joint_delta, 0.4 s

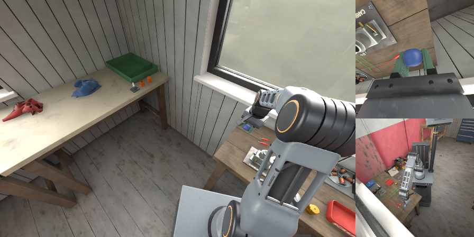R joints 11 24 103 0 53 29, 503 -89 926, 1 -1 -100, 65 76 0, 32. Torso joints 451. Base. Head 12 49. Camera 16 183 1476, 64 14 -75, 21 -98 0

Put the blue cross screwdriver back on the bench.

R475511599503393522497 B500500500
